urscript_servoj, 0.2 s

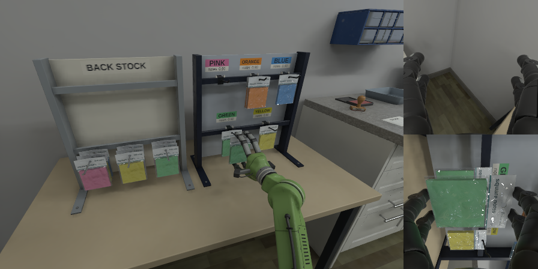R joints 9 -7 61 72 47 -49 -15, 726 -204 132, 97 23 -1, 1 1 100, 112, tips 18 -63 148, 18 65 147, -18 64 147, -18 -63 147. L joints 58 22 73 95 123 144 -135, 325 587 371, 52 83 -20, 85 -48 21, 126, tips 18 74 147, 18 -74 147, -18 -74 147, -18 74 147. Torso joints 377. Base. Head -5 27. Camera 124 -7 513, 89 -8 -46, -9 -100 0
servoj([0.1601, -0.1248, 1.0671, 1.2545, 0.8262, -0.8486, -0.2651]) # right
rq_move(28) # right
set_thumb([0.018, -0.063, 0.148]) # right
set_index([0.018, 0.065, 0.147]) # right
set_middle([-0.018, 0.064, 0.147]) # right
set_ring([-0.018, -0.063, 0.147]) # right
servoj([1.0112, 0.3786, 1.2726, 1.6547, 2.1402, 2.5190, -2.3562]) # left
rq_move(0) # left
set_thumb([0.018, 0.074, 0.147]) # left
set_index([0.018, -0.074, 0.147]) # left
set_middle([-0.018, -0.074, 0.147]) # left
set_ring([-0.018, 0.074, 0.147]) # left
set_torso([0.377])
set_base([0.000, 0.000, 0.0000])
set_head([-0.0865, 0.4723])

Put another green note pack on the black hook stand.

servoj([0.1432, -0.0622, 1.0416, 1.1996, 0.8074, -0.8214, -0.2707]) # right
rq_move(57) # right
set_thumb([0.018, -0.050, 0.150]) # right
set_index([0.018, 0.044, 0.150]) # right
set_middle([-0.018, 0.044, 0.150]) # right
set_ring([-0.018, -0.040, 0.150]) # right
set_base([0.000, 0.000, -0.0001])
set_head([-0.0885, 0.4740])
